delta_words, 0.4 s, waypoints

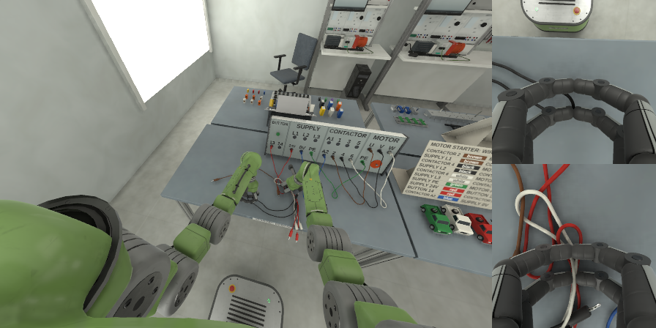R 242 801 491, -10 96 28, 93 0 36, 0, tips 18 -7 129, 18 4 128, -18 8 130, -18 -8 130. L 5 776 403, -6 97 -22, -97 0 24, 0, tips 19 5 132, 18 -6 132, -18 -7 133, -18 6 132. Base. Head 14 50. Camera 1654, 0 77 64, 100 0 0

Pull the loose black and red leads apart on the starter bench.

R left 2 down 4 near 2 tipaway 0t500506496i500490493m500485491r500515492 L left 46 up 26 away 16t500489492i500518488m500518488r500483488 B500500500
